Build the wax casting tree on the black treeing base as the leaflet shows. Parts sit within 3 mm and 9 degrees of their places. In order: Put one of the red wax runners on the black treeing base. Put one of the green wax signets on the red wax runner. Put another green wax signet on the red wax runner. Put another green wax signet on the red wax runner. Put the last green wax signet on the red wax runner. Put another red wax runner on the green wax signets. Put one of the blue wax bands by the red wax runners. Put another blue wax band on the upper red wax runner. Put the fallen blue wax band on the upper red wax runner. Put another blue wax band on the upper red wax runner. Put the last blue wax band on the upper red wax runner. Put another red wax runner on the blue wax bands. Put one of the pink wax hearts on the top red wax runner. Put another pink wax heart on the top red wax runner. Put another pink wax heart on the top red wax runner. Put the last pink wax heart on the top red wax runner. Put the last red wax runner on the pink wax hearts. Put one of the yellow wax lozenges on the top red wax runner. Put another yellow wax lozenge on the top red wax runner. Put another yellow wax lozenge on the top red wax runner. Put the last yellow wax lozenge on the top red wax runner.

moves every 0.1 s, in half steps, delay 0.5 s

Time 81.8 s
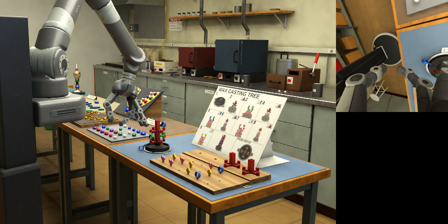C510 R445590666474592471592533522027t500474676i530624657m500524678r470625657e416451644

R500498500501500498500e499498497
R500500500
hold
R501502498
R501518498
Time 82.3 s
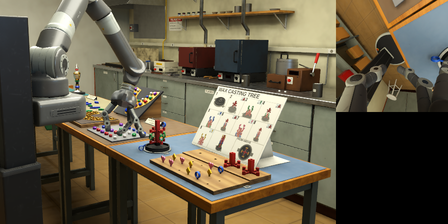C510 R443598666472590468595530501027t500474676i530624657m500524678r470625657e415457651

R500536500
R500540500
R500534500
R501526498500500500500
R500518500
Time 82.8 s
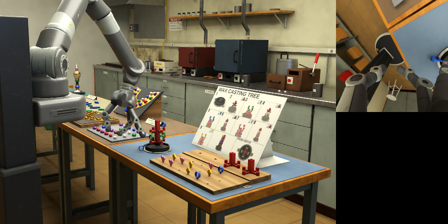C510 R443599666472591468595530501027t500474676i530624657m500524678r470625657e415458652

R500512500
R499506497
R498504488
R499502480
R498502478
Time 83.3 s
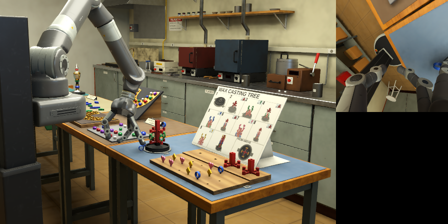C510 R443608666472590468595530501027t500474676i530624657m500524678r470625657e417464657

R498502478
R497502475
R499500476
R497500475
R498500478
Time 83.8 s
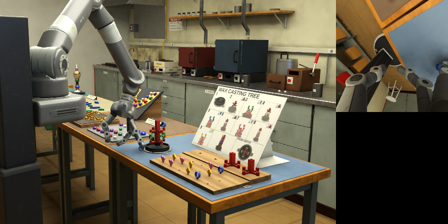C510 R443610662472590468595530501027t500474676i530624657m500524678r470625657e418463656

R498500478
R498500478i500499501
Ri500500499
R500496500i500502498
R500492506i500501499
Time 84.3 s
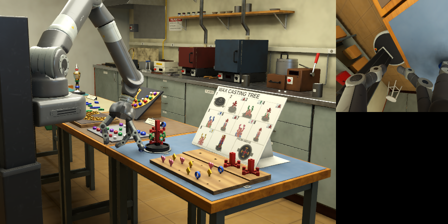C510 R442610656472590468595530501027t500474676i530625657m500524678r470625657e419461654

R500484506
R502472505
R501458507
R500444504
R499438502
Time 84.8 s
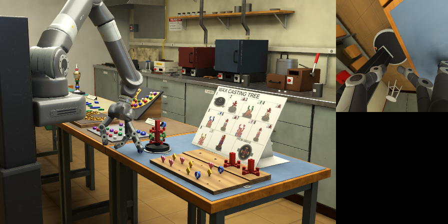C510 R442609654472590468595530501027t500474676i530623659m500524678r470625657e419460653

R501460498
R499488497
hold
R499500502
R501502498
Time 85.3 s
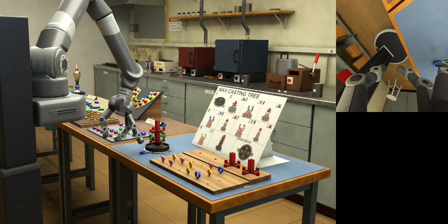C510 R442598655472591468595530502027t500474676i530623659m500524678r470625657e415452646

R506518481
R510534465
R508540462
R508540469
R505538483
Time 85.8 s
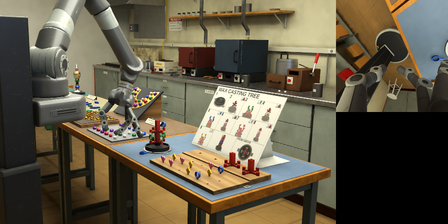C510 R442595655472591468595530501027t500474676i530623659m500524678r470625657e415451645

R502532494
R500524500
R500516500
R500512500
R500508500
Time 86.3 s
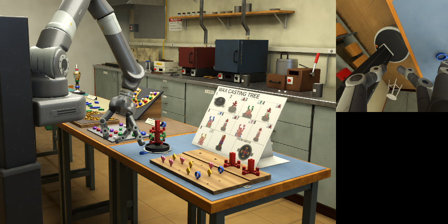C510 R444605647472590468595530501027t500474676i530623659m500524678r470625657e420456649

hold
R501502498499498502500
R501500486499490502500i500502498
R500500472499482502500i500502498
R501500466499478502500e492496499
